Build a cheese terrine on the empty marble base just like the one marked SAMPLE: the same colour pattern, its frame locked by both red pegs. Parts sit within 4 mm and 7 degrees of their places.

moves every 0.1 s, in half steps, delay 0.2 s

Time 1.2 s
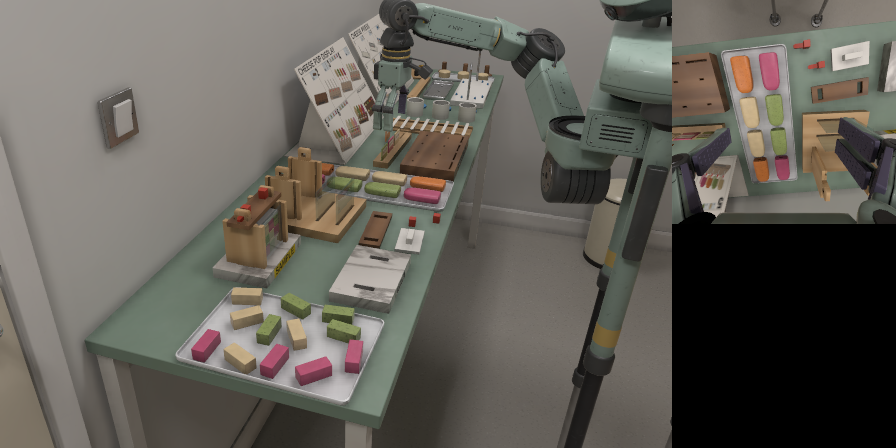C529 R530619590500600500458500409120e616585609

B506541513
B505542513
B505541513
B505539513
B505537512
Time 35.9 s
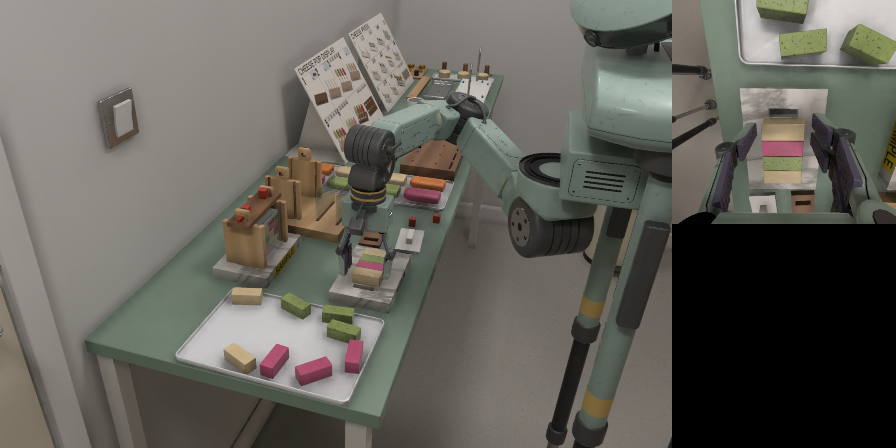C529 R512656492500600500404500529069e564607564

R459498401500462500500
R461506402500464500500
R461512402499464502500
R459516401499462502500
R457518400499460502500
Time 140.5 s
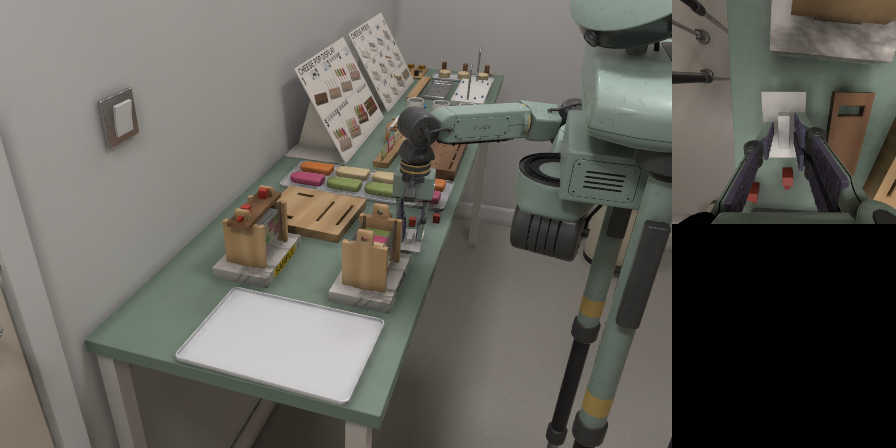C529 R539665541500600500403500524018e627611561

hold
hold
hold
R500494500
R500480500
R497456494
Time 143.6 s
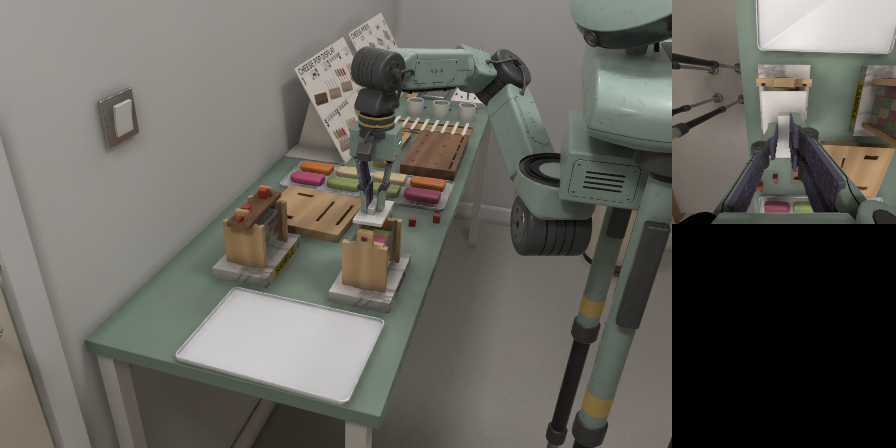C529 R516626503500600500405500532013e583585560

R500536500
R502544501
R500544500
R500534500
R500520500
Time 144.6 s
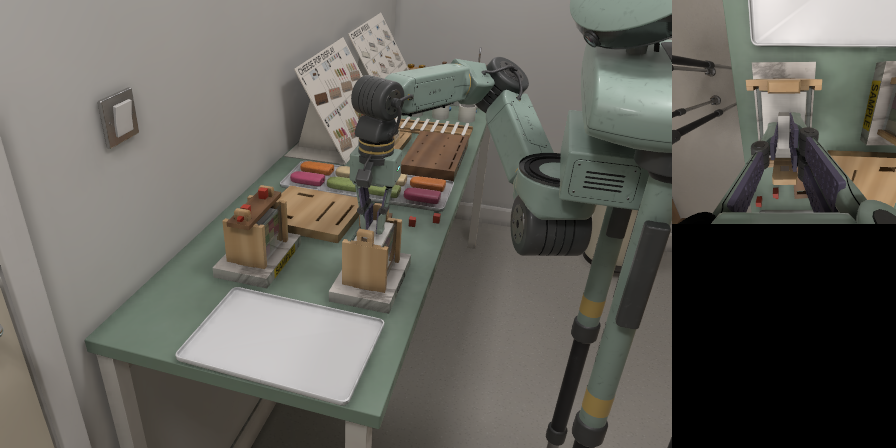C529 R516638503500600500406500533013e583590562

R500516500
R500512500
R500508500
hold
R500504500500502500500
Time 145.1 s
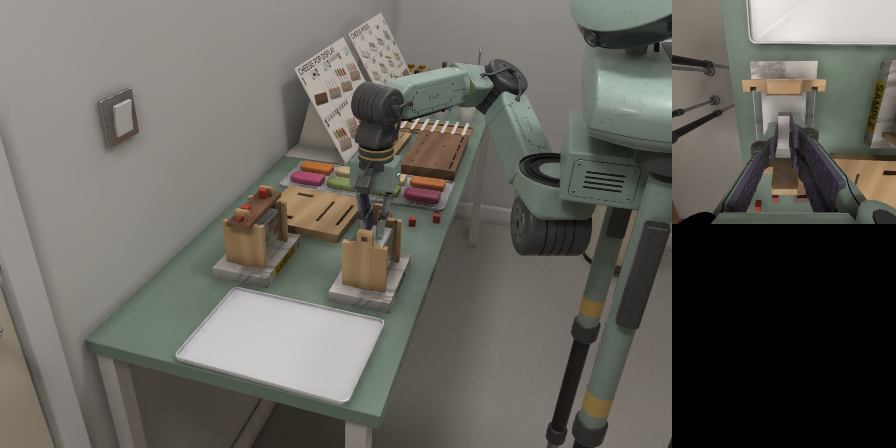C529 R516641503500600500406500533013e583591563

hold
R500504500500500500500
R500504500500500500511
hold
hold
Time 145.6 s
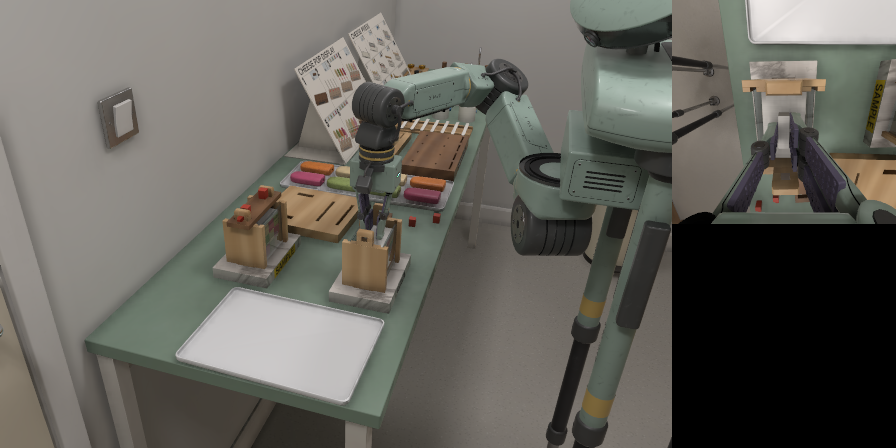C529 R516641503500600500406500534013e583591563

hold
R500498500
R500486500
R500472500
R500464500
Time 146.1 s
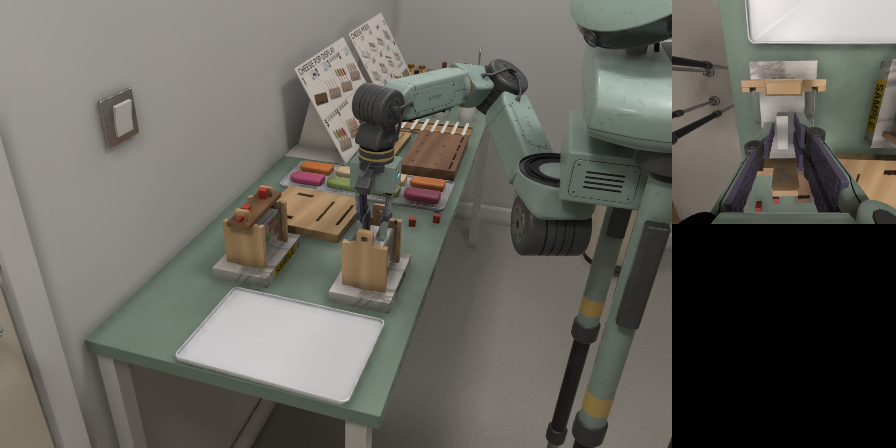C529 R516642503500600500406500534025e583591563

R500466500
R500480500
hold
hold
R501492519500498500540
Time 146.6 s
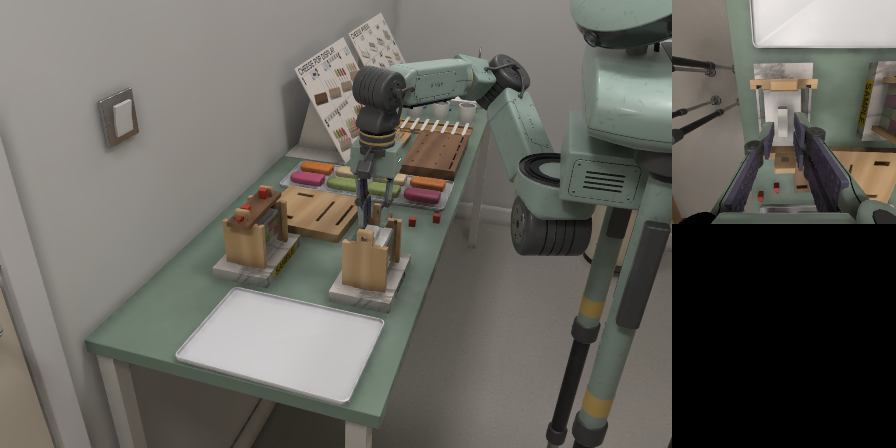C529 R516634503500600500406500534025e583588562

R503482540
R506472567500498500500
R509472587500496500500
R510496597500494500500e550532512
R511526600e559522505
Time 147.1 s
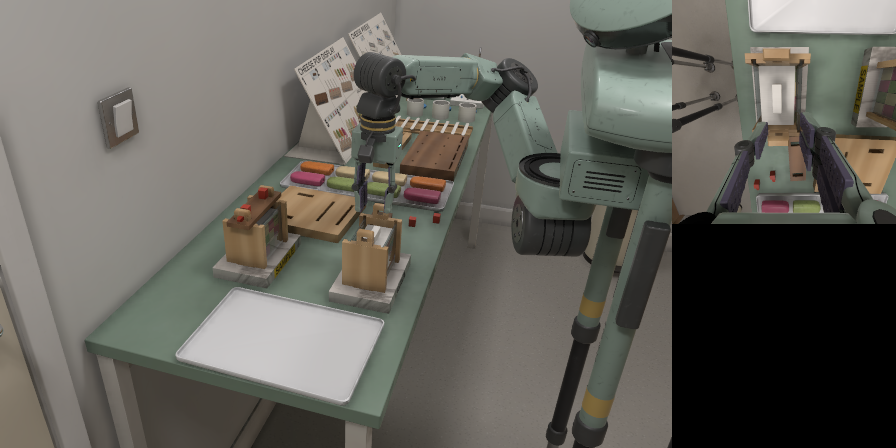C529 R517629516499600500405500532049e590592564

R508550596501496498500e561516502
R509562587501496498500e547532506
R508570585502496501500e540540506
R507572582502496501500e542518498
R506576575502496501500e536514497
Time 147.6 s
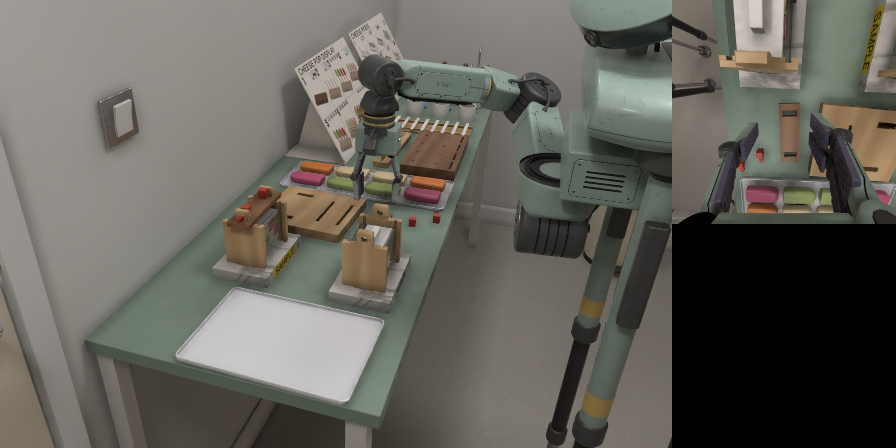C529 R520642541500600499404500528065e604601566

R506580563502496501500
R504572539
R502552513
R500528500
hold
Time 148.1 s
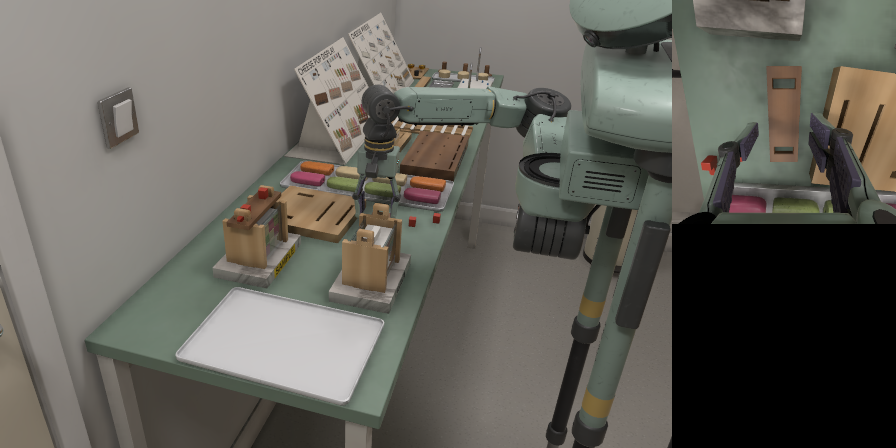C529 R521660554500600499403500526065e610608566

hold
hold
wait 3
R500512500
R500524500
R500528500
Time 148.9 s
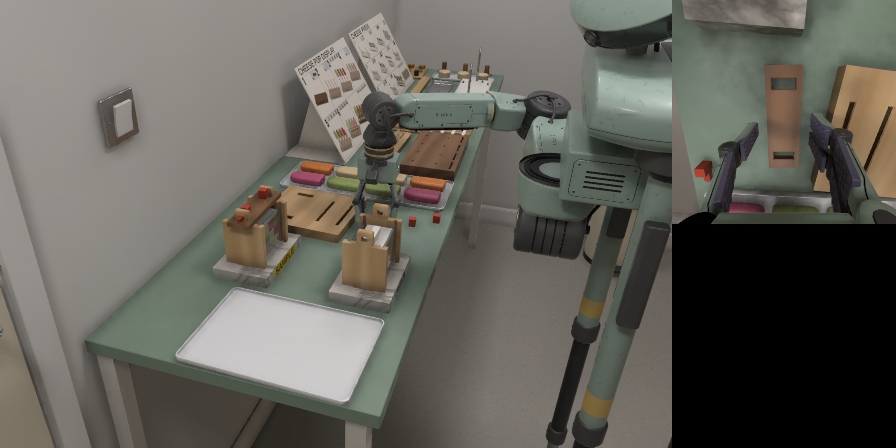C529 R521662554500600500403500526065e610608566

R500524500
R501516498
hold
hold
hold
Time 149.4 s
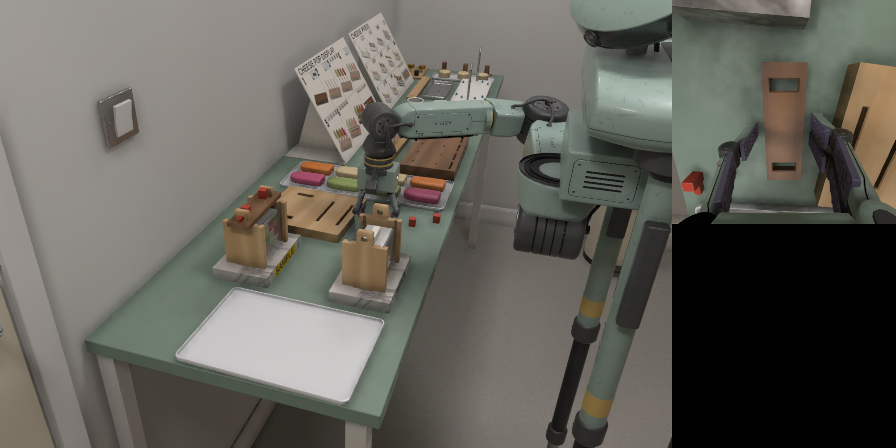C529 R521668554500600500403500526065e610611567

R500500500500500500477
hold
hold
hold
hold
hold
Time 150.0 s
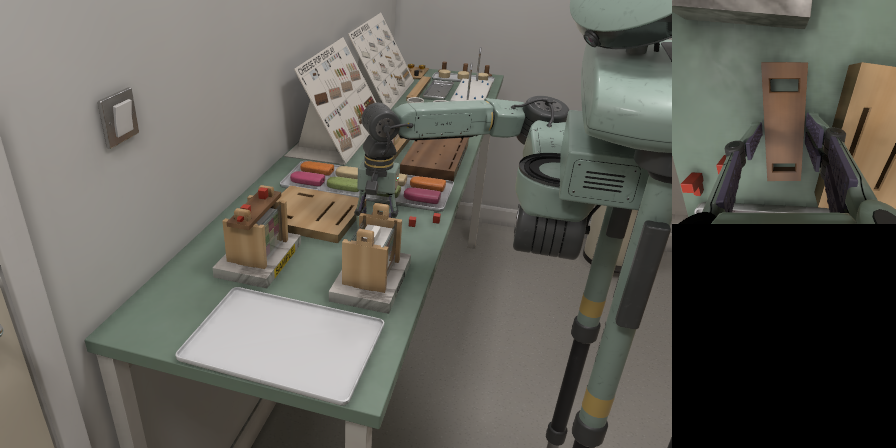C529 R521668554500600500403500526048e611611567

hold
R500500500500500500493
R500488500500500500504
R500468500
R498440495
R498412487
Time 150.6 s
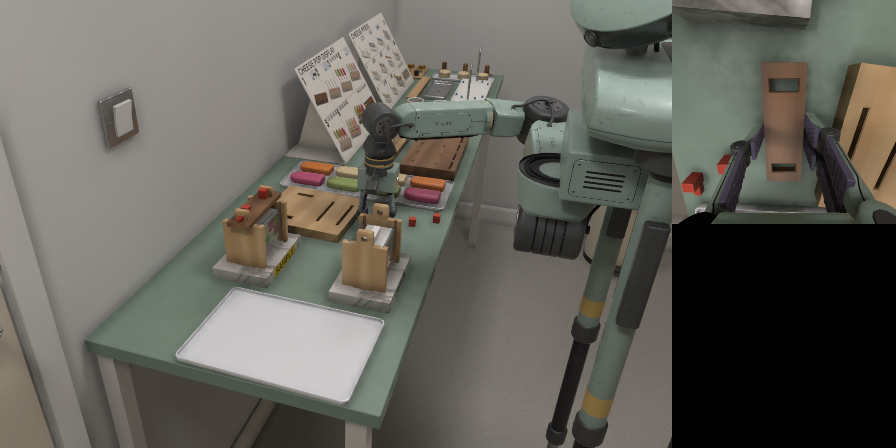C529 R521666554500600500403500526047e611610566

R498394483
R499388481498502499500
R498392474
R495398460
R492418436501502498500
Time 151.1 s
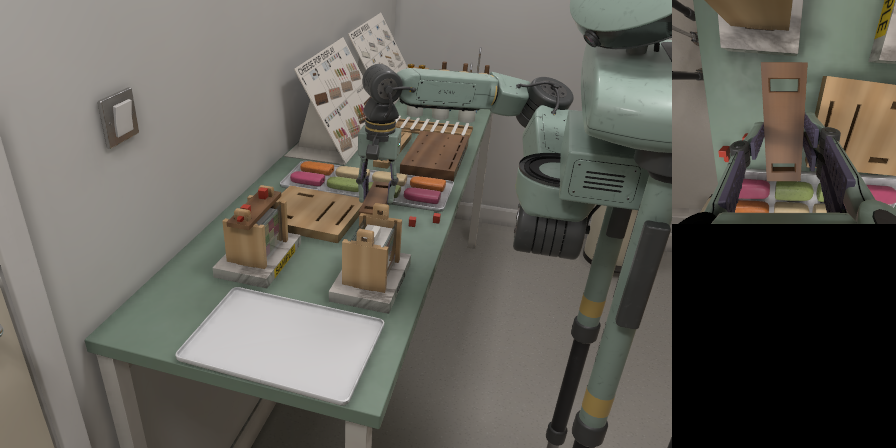C529 R521640550499600500404499527047e608596563

R491454410501504498500
R489482396500504500500e456486501
R489496388498504499500e448494503
R489506388498504499500
R488512386498504499500
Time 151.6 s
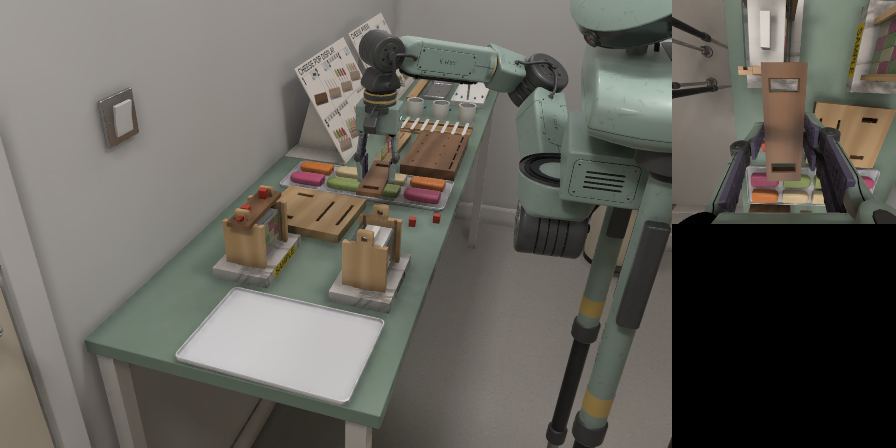C529 R519626531500600501404500529047e601588561

R492512404497504501500e439496498
R493512430e444512506
R496508459497502501500e464508503
R498504483e487502499
Re498500499
